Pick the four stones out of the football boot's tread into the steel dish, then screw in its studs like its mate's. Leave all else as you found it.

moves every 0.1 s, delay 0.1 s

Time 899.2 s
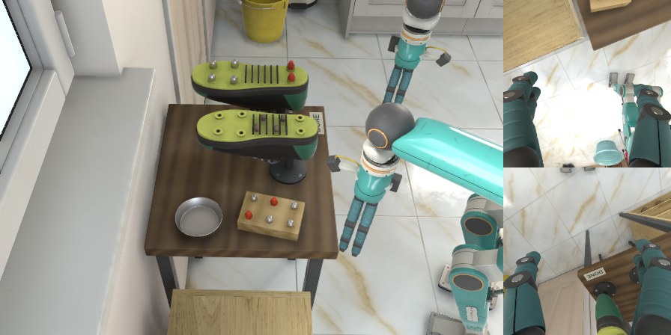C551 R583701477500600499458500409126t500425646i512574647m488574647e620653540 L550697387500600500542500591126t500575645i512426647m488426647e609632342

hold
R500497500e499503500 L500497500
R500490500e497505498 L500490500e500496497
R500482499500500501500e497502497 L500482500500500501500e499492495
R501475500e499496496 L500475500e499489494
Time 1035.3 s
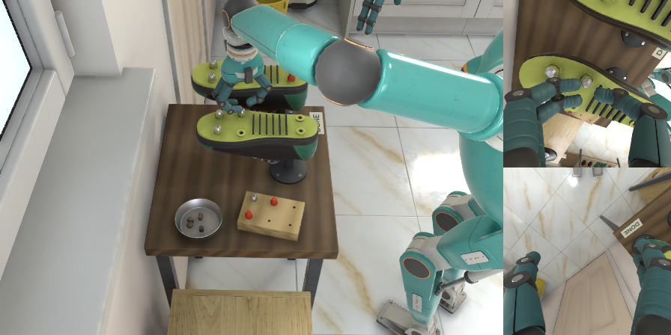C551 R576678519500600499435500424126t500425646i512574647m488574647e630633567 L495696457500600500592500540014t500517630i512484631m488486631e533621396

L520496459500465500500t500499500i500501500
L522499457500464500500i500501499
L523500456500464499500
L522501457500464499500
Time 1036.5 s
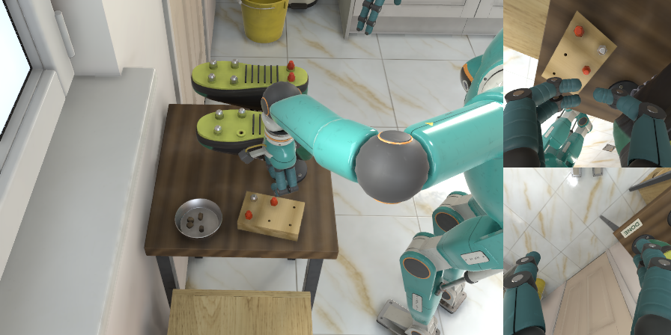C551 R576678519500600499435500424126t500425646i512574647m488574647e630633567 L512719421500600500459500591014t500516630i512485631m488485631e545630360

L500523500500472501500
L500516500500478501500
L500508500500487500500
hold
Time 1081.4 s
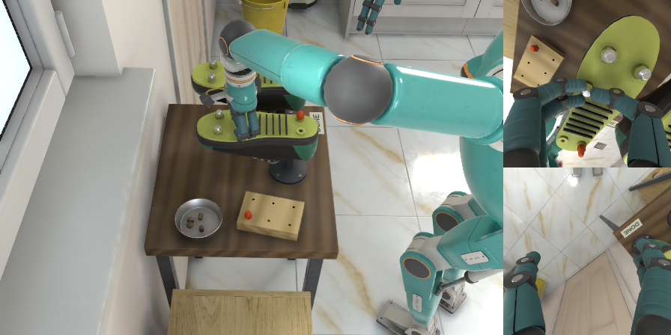C551 R576678519500600499435500424126t500425646i512574647m488574647e630633567 L493701444500600500474500596004t500513629i512491631m488491631e535620386

L500500500500555500500e499505497
L500500500500556500500
L500500500500556500500
L500500500500556500500
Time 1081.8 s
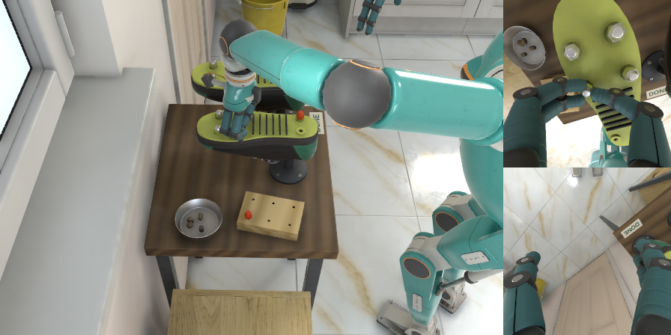C551 R576678519500600499435500424126t500425646i512574647m488574647e630633567 L493701444500600500553500585004t500513630i512491631m488491631e535622385

L500500500500556500500
L500500500500557500500
L499500500500556500500e499504498
L499500500500556499500
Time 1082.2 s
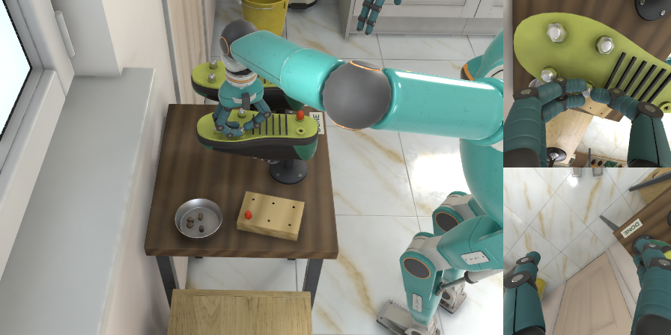C551 R576678519500600499435500424126t500425646i512574647m488574647e630633567 L493701444500600500598500518004t500513630i512491631m488491631e535622385

L499500500500555499500
L500500500500552500500
L500500500500546500500
L499500500500528500500
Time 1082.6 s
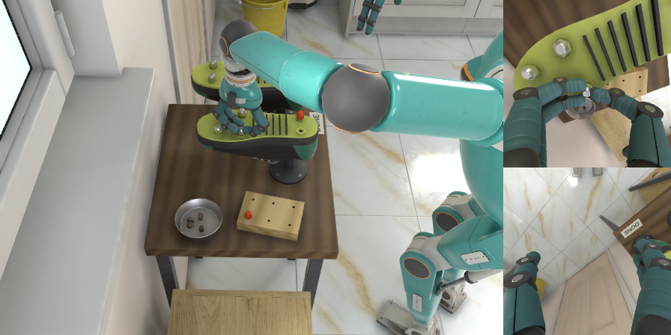C551 R576678519500600499435500424126t500425646i512574647m488574647e630633567 L493701444500600500582500443004t500513630i512491631m488491631e535623385

L499500500500511500500t500493496i500507496m500508495
Lt500494497i500506496m500507496
Lt500493496i500507496m500508495
Lt500495497i500505497m500506497
L500500500500499500500t500498499i500502499m500502499
Lt500501500i500499500m500499500
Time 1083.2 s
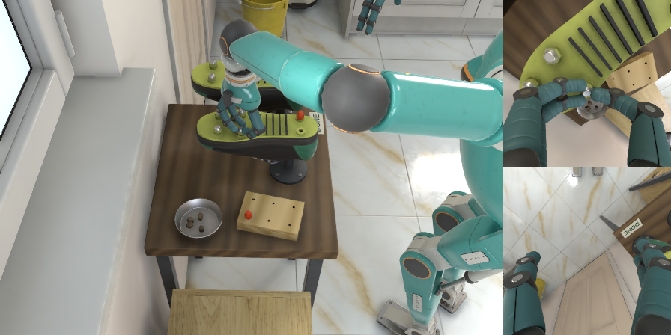C551 R576678519500600499435500424126t500425646i512574647m488574647e630633567 L493701444500600500571500430004t500513630i512491631m488491631e535623385

L500500500500498500500t500502500i500497500m500498500
Lt500504500i500496500m500496500
L500500500500497500500t500504500i500495500m500494500e500502498
L500499500500494500500t500502500i500496500e499503499
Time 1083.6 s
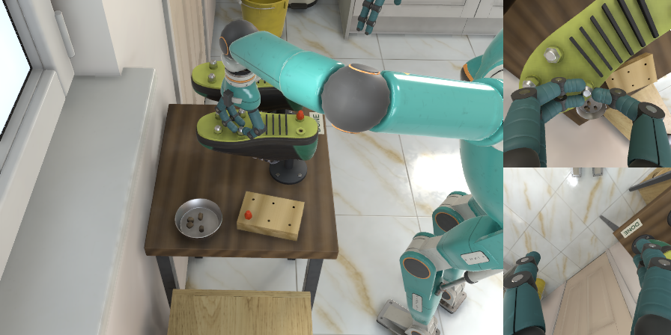C551 R576678519500600499435500424126t500425646i512574647m488574647e630633567 L493701444500600500573500431008t500515630i512489631m488489631e535623385

L500499500500481500500
L500498500500466500500t500499500m500499499
L500498501500454500500m500500499
L500499501500447500500i500500499
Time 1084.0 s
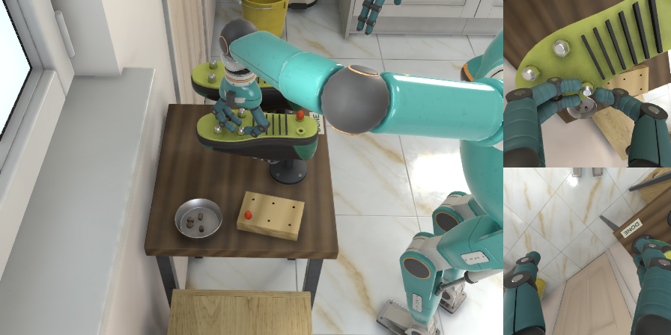C551 R576678519500600499435500424126t500425646i512574647m488574647e630633567 L493700444500600500589500454014t500517630i512485631m488484631e535623385

L500500500500444500500e500500500
L500500500500444500500
L500500500500444500500
L500499501500444501500
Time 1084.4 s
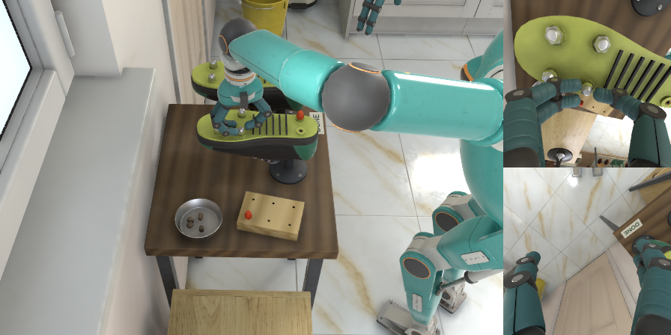C551 R576678519500600499435500424126t500425646i512574647m488574647e630633567 L493700444501600500595500532014t500516630i512485630m488485631e535623385

L500500500500444501500
L500500500500444500500e500500500
L500500500500444500500
L499500500500444500500
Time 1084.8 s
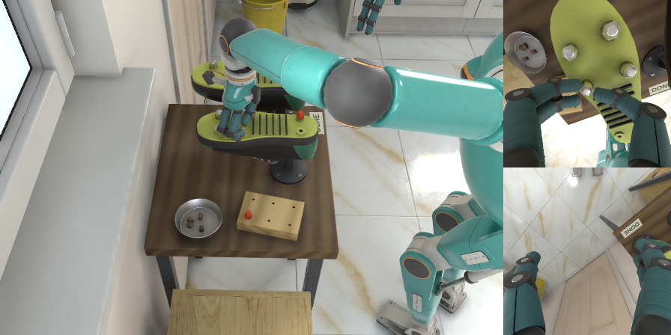C551 R576678519500600499435500424126t500425646i512574647m488574647e630633567 L493700445500600500540500592014t500516630i512485630m488485631e535621385

L499500500500444500500
L500501500500444500500
L500500500500444500500e500499500
L500500499500444500500
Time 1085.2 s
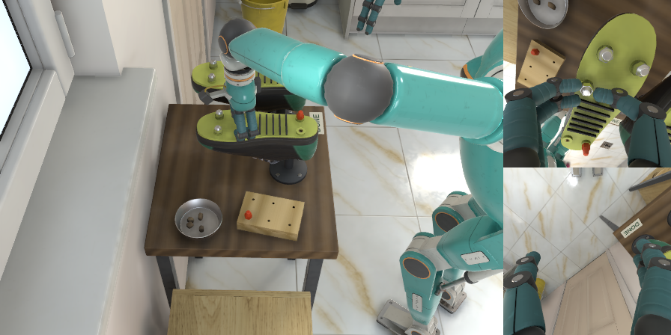C551 R576678519500600499435500424126t500425646i512574647m488574647e630633567 L493700444500600500460500592014t500516630i512485630m488485631e535620386

L500500498500443500500
L500501500500444500500
L500500500500444500500
L500500500500444500500e501497502
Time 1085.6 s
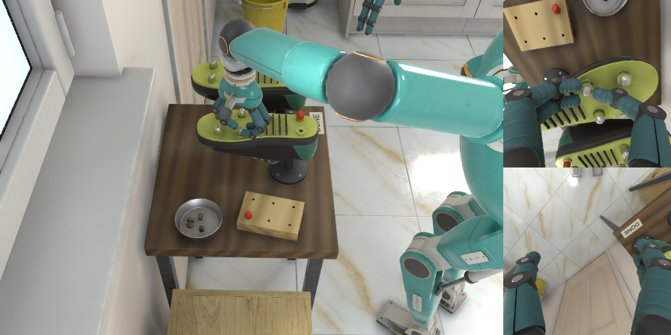C551 R576678519500600499435500424126t500425646i512574647m488574647e630633567 L493700444500600500405500532014t500516630i512485630m488485631e536619387

L501500500500444500500
L501500500499444500500e501498501
L500499500500444500500
L500501499500445500500
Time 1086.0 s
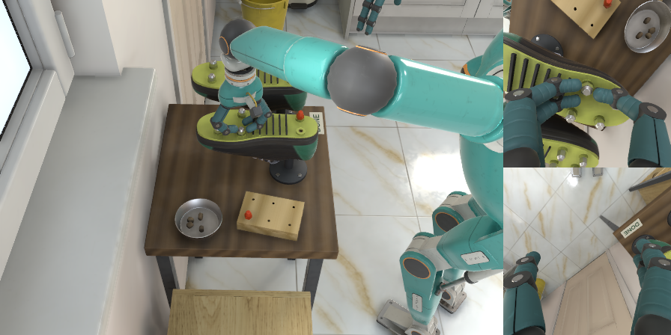C551 R576678519500600499435500424126t500425646i512574647m488574647e630633567 L493700444500600500412500452014t500516630i512485630m488485631e536617388

L500502500500450500500
L501503501500458500500
L500503500500475500500
L500501500500491500500
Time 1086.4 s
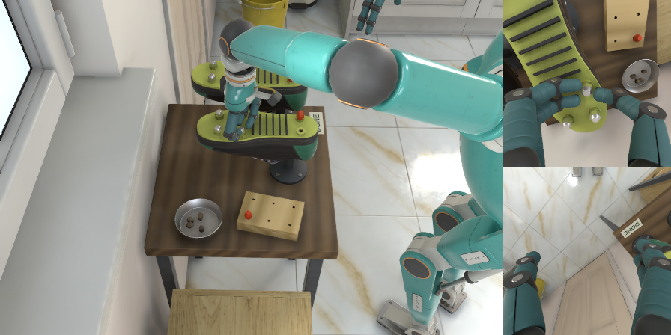C551 R576678519500600499435500424126t500425646i512574647m488574647e630633567 L493701444500600500467500406014t500516630i512485630m488485631e537615389

hold
hold
L500500500500501500500t500495500i500505500m500505500
L500500500500502500500
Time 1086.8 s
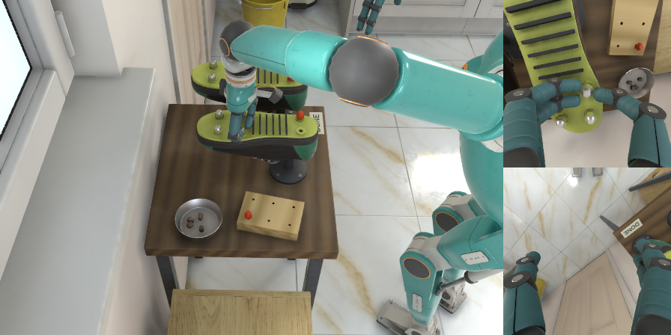C551 R576678519500600499435500424126t500425646i512574647m488574647e630633567 L493701444500600500474500403013t500516630i512486630m488485631e537615390

L500500500500504500500i500505500m500505500
L500499500500508500500t500502500i500505500m500505500
L500500501500520500500i500505500m500505500
L500500500500534500500i500499500m500506500e498506496
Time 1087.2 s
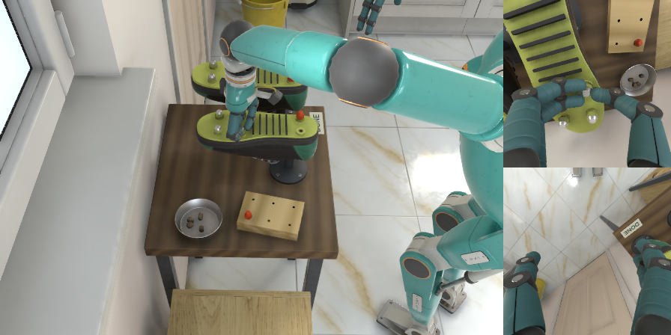C551 R576678519500600499435500424126t500425646i512574647m488574647e630633567 L493701444500600500465500406006t500514630i512491631m488490631e537615389

L499500499500545500500t500497499i500501499m500501499
L499501499500552500500t500493497i500503498m500502498
L499501499500556500500t500491495i500507496m500504496
L499501499500556500500t500491494i500509495m500506496
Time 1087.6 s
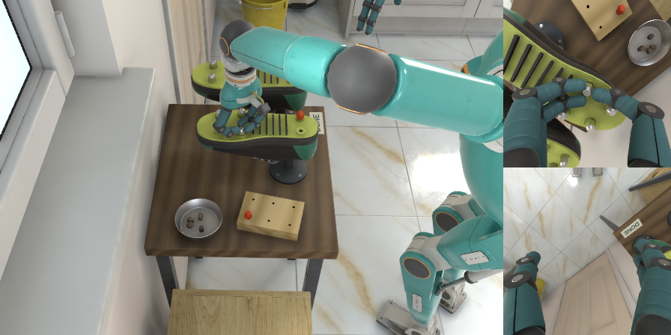C551 R576678519500600499435500424126t500425646i512574647m488574647e630633567 L493701444500600500413500450005t500514630i512490631m488492631e536617388

L499501500500556500500t500490494e498506497
L499501500500556500500i500510495
L499501500500556500500
L499501500500557500500
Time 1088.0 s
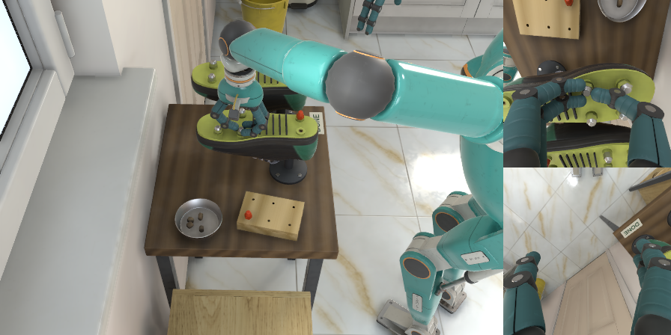C551 R576678519500600499435500424126t500425646i512574647m488574647e630633567 L493701444500600500405500530005t500513630i512490631m488492631e536619387

L499500500500556500500
L499500500500556500500e499505497
L499501500500556500500
L499500500500556500500
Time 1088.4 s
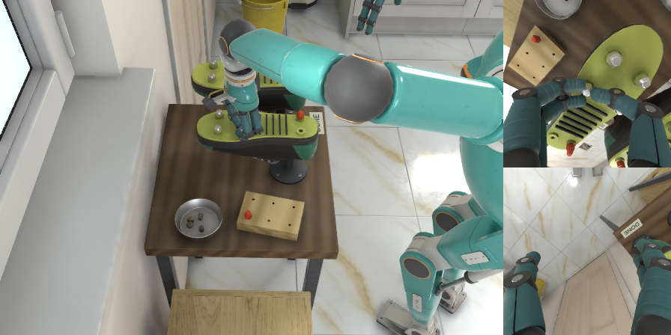C551 R576678519500600499435500424126t500425646i512574647m488574647e630633567 L493701444500600500458500591005t500513630i512490631m488492631e535620387

L499500500500556500500
L499500500501556500500
L499500500501556500500e499504497
L499500500500556500500
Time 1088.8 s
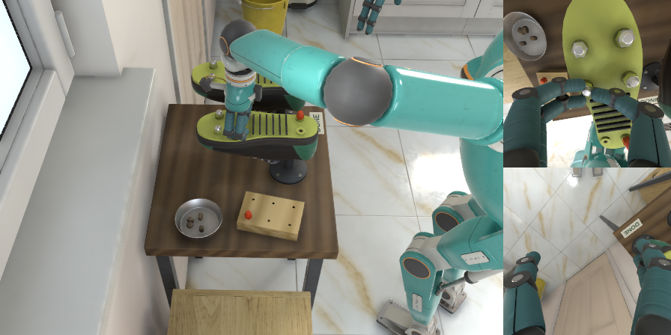C551 R576678519500600499435500424126t500425646i512574647m488574647e630633567 L493701444500600500539500592005t500513630i512490631m488492631e535621386

L499500500500556500500
L499500500500556500500
L499500500500556500500e499505497
L499500500500556500500
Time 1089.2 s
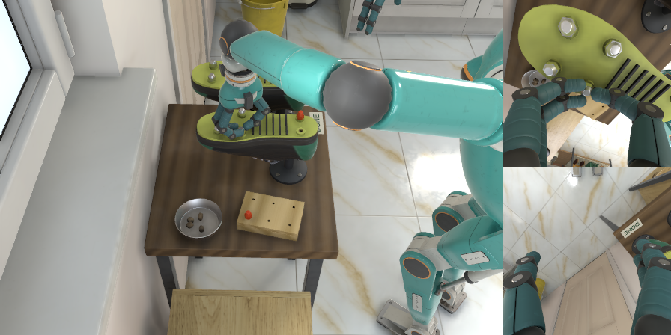C551 R576678519500600499435500424126t500425646i512574647m488574647e630633567 L493701444500600500594500534005t500513630i512490631m488492631e535622385

L500500500500556499500
L500500500500555500500i500511494m500506497
L500500500500550500500
L500500500500542500500
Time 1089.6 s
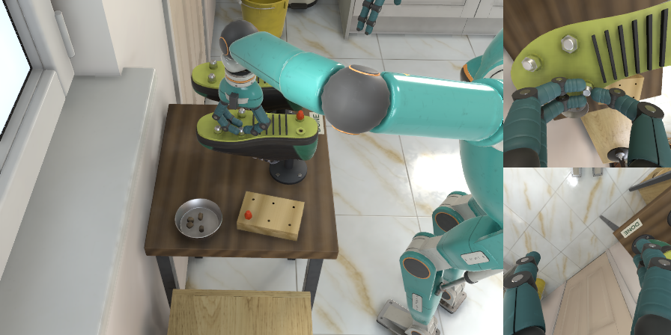C551 R576678519500600499435500424126t500425646i512574647m488574647e630633567 L493701444500600500589500455005t500513630i512490631m488492631e535623384

L500500500500525500500
L500500500500509500500
hold
hold
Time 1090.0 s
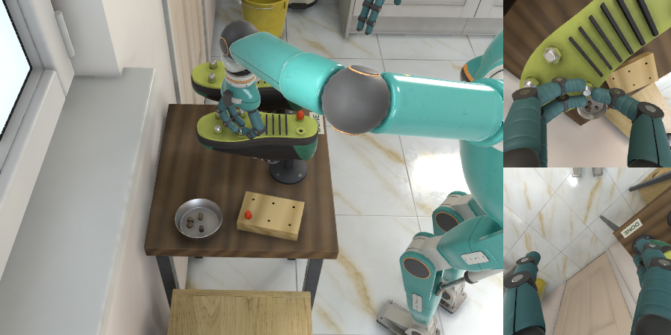C551 R576678519500600499435500424126t500425646i512574647m488574647e630633567 L493701444500600500571500430005t500513630i512490631m488492631e535623384

Lt500495497i500506497m500503498
L500500500500499500500t500500499i500501500m500501500
L500500500500498500500t500502500i500498500m500498500
L500500500500498500500t500503500i500497500m500497500
L500500500500498500500t500504500i500495500m500495500
L500499501500495500500t500502500i500495500m500494500
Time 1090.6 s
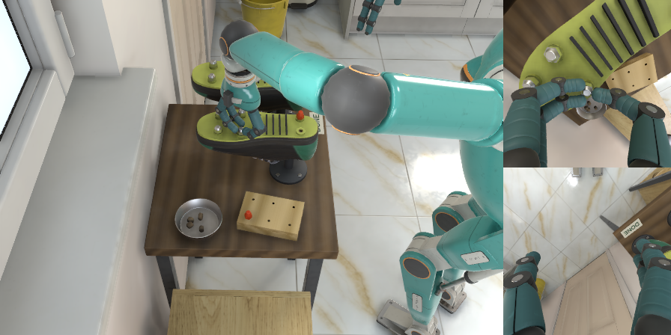C551 R576678519500600499435500424126t500425646i512574647m488574647e630633567 L493701444500600500573500431007t500515630i512489631m488491631e535623384

L500498501500483500500
L500498500500471500500t500499500i500499499
L500499500500458500500
L501499501500449500500
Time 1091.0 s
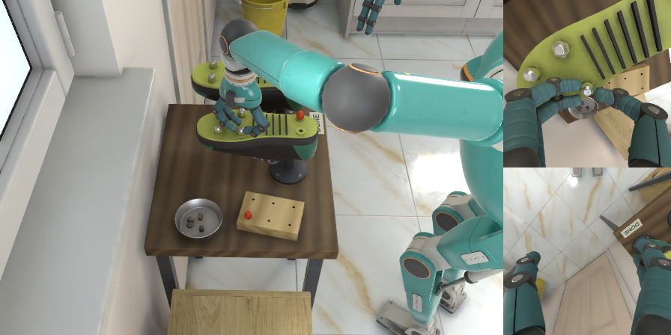C551 R576678519500600499435500424126t500425646i512574647m488574647e630633567 L493700444500600500587500451014t500517630i512485631m488486631e535623385

L500499501500445500500
L500500500500445500500
L500500500500444500500
L500500500500444500500e500499501
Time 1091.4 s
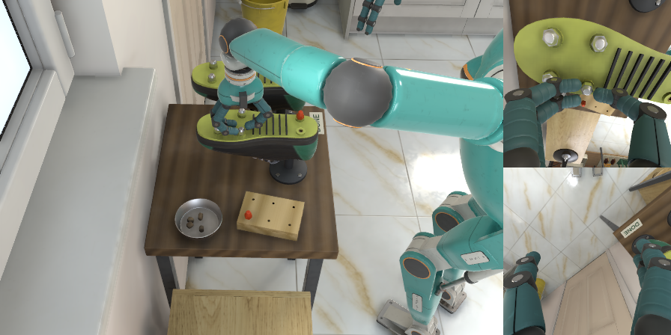C551 R576678519500600499435500424126t500425646i512574647m488574647e630633567 L493700444500600500596500526014t500516630i512485631m488485631e535621386

L499501500500444500500
L499502500500445500500
L500502500500453500500
L500502500500464500500
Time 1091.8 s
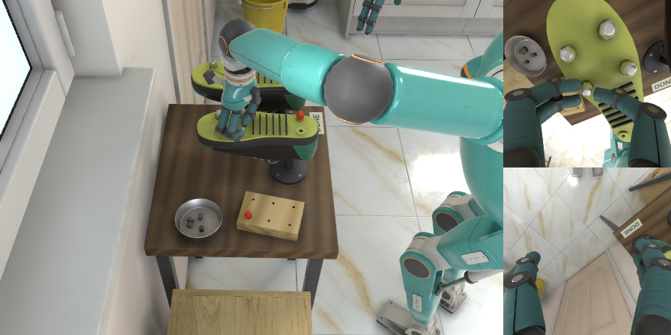C551 R576678519500600499435500424126t500425646i512574647m488574647e630633567 L493700444500600500546500589014t500516630i512485631m488485631e535620387

L500502500500479500500
hold
hold
hold
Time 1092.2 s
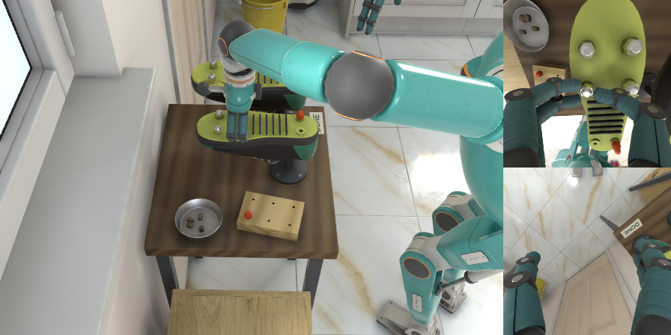C551 R576678519500600499435500424126t500425646i512574647m488574647e630633567 L493701444500600500513500599014t500516630i512485631m488485631e535619387

L500499500500502500500t500494500i500505500m500505500
L500499500500503500500
L500500500500504500500i500505500m500505500
L500500499500507500500t500501500i500505500m500506500
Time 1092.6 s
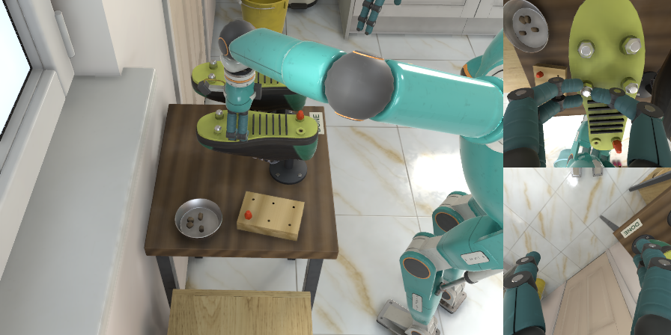C551 R576678519500600499435500424126t500425646i512574647m488574647e630633567 L493701445500600500515500599007t500513630i512488631m488488631e536619387

L500501499500517500500t500501499i500505500e499504497
L500501500500530500500t500500499i500501500m500504499
L500501501500543500500t500495497i500502498m500502497
L500501501500550500500t500491495i500504497m500504496
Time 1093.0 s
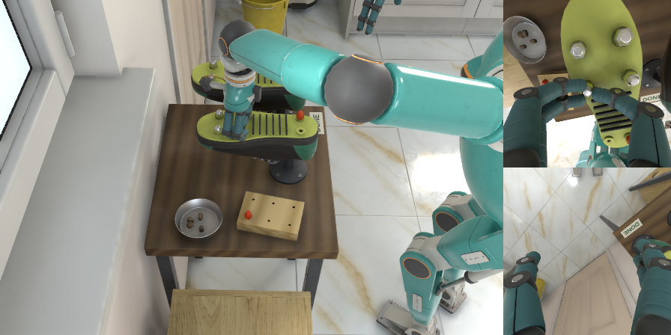C551 R576678519500600499435500424126t500425646i512574647m488574647e630633567 L493701444500600500540500592005t500514630i512492631m488492632e535620386

L500500500500547500500t500489494i500506496m500507495
L500500500500540500500
L500500500500533500500i500508496
L499500500500527500500e499504498
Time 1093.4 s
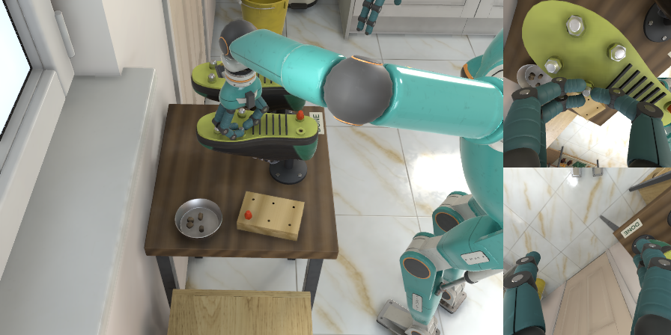C551 R576678519500600499435500424126t500425646i512574647m488574647e630633567 L493701444500600500588500547005t500513630i512490631m488491631e535621386

L499500500500516500500i500510495m500506496
L499501501500506500500
hold
hold
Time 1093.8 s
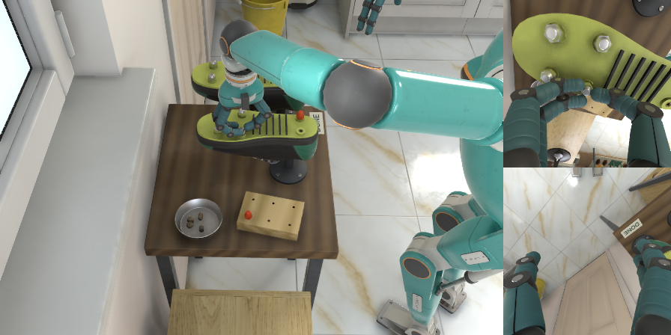C551 R576678519500600499435500424126t500425646i512574647m488574647e630633567 L494701444500600500597500523005t500513630i512489632m488493631e535622385

Lt500495497i500506497m500502498
L499500501500499500500t500501500i500501500m500501500
Lt500502500i500499500m500498500
L499500501500498500500t500503500i500497500m500497500
Lt500504500i500495500m500495500
L500497501500497500500m500495501
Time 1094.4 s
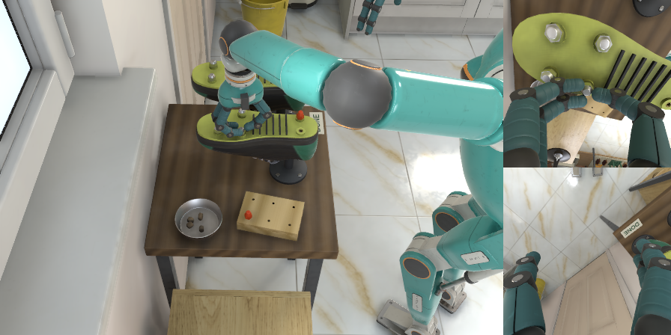C551 R576678519500600499435500424126t500425646i512574647m488574647e630633567 L493701444500600500597500524007t500515630i512488632m488493630e535622385

L500488499500490500500t500501500m500495501
L501481494500481500500m500495501
L504483478500470500500m500496500
L506490462500463500500i500501499
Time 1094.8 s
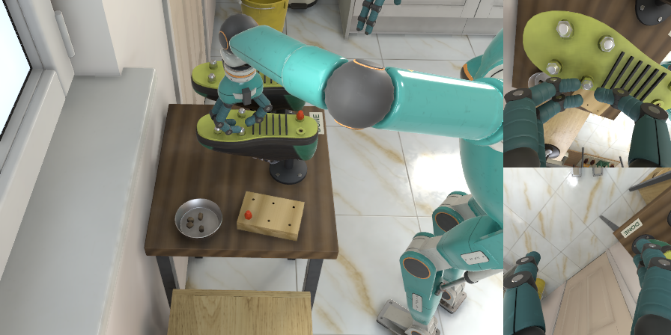C551 R576678519500600499435500424126t500425646i512574647m488574647e630633567 L493696443500600500592500538014t500517630i512484632m488487631e536621384

L507496453500461500500t500499499
L508501452500460500500
L508509455500460500500t500499500
L507519459499460500500
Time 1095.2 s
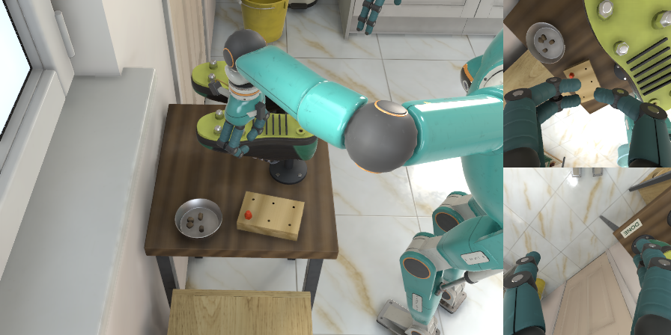C551 R576678519500600499435500424126t500425646i512574647m488574647e630633567 L496694425500600501557500582015t500517629i512485631m488485631e542626366

L505532472499460499500
L502542486500460500500
L500546496500460500500
L500545499500459500500
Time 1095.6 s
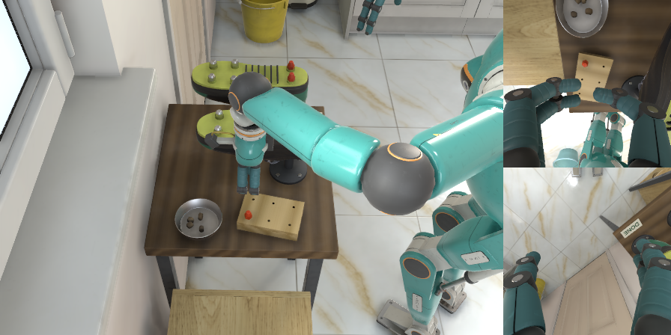C551 R576678519500600499435500424126t500425646i512574647m488574647e630633567 L498707412500600500501500600014t500516630i512485631m488485631e546632357

L500539500500459500500
L501532500500461500500
L500523500500468500500
L500517500500475501500
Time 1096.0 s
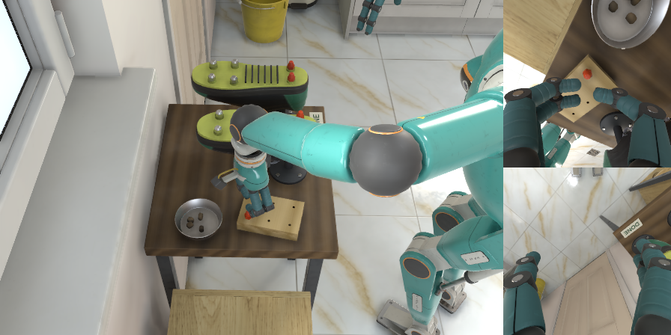C551 R576678519500600499435500424126t500425646i512574647m488574647e630633567 L498724412500600500445500583014t500516630i512485631m488485631e542629363

L500509500500486501500
hold
hold
L498505500
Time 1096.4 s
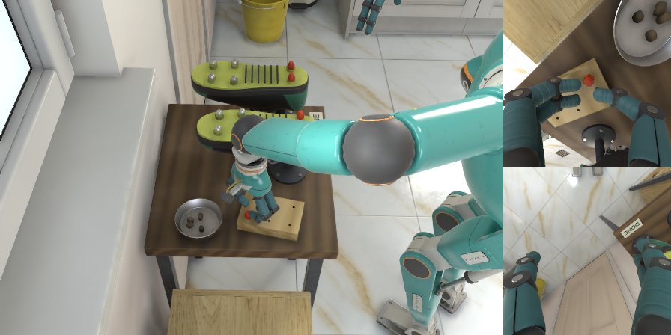C551 R576678519500600499435500424126t500425646i512574647m488574647e630633567 L498728412500600500427500568014t500516630i512485631m488485631e541629366

L497511499
L497513499
L497511499500500500500
L498508499
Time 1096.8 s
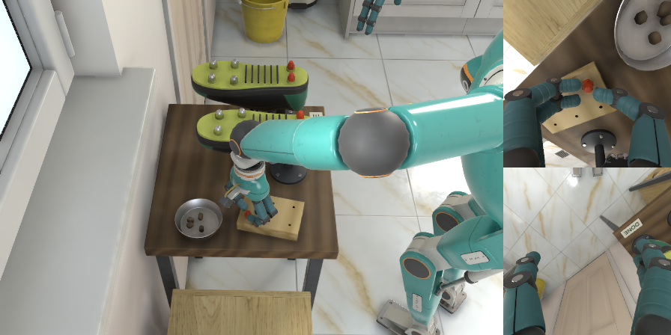C551 R576678519500600499435500424126t500425646i512574647m488574647e630633567 L497732412500600500427500568014t500516630i512485631m488485631e539628369

L499505500
hold
hold
hold
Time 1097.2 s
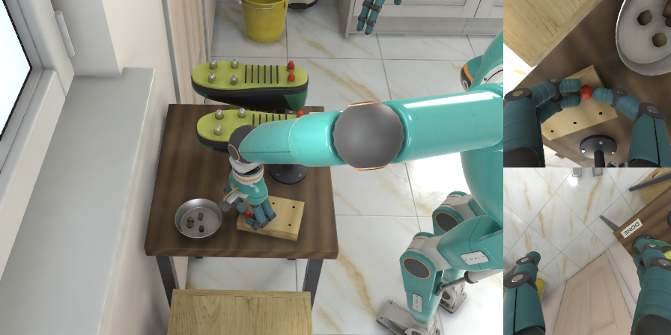C551 R576678519500600499435500424126t500425646i512574647m488574647e630633567 L497734412500600500427500568014t500516630i512485631m488485631e538628372

Lt500495500i500505500m500505500
hold
Li500505500m500505500
Lt500501500i500505500m500505500
Li500505500m500506500
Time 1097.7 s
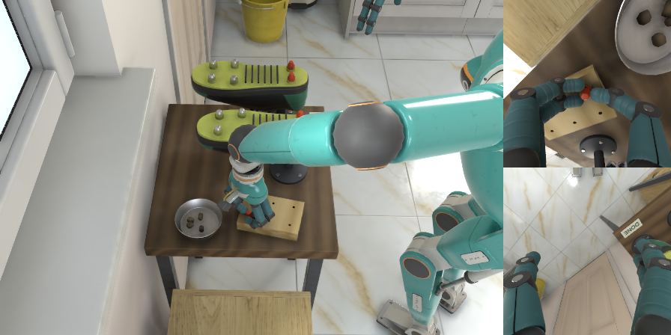C551 R576678519500600499435500424126t500425646i512574647m488574647e630633567 L497734412500600500427500568006t500512630i512489631m488489631e538628372

Li500506499m500506499
Lt500498499i500501499m500501499
Lt500494497i500502498m500502498
Lt500491495i500504496m500504496
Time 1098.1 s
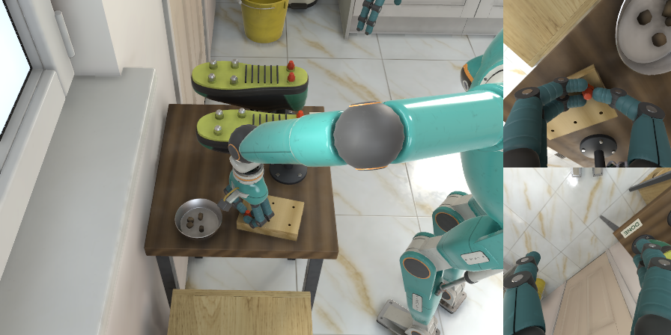C551 R576678519500600499435500424126t500425646i512574647m488574647e630633567 L497734412500600500427500568005t500515630i512492631m488492632e538628372

Lm500505496
L500499500i500507496m500507496
L500497500
L500495500
